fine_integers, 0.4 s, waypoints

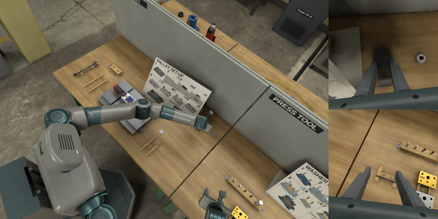R 554 -414 181, 48 22 -85, 42 -91 0, 62. L 837 -37 18, 46 17 -87, 35 -94 0, 30. Base. Camera 185 -336 1239, 35 37 -86, 83 -54 10
55403,-41398,18053,-28415,-6309,-8205,6174,83717,-3702,1781,-29070,-5179,-7687,2977,0,0,0

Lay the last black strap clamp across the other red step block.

55383,-41412,18058,-28420,-6312,-8210,6174,80468,-4414,6525,-29985,-1916,-7976,46,1,0,1
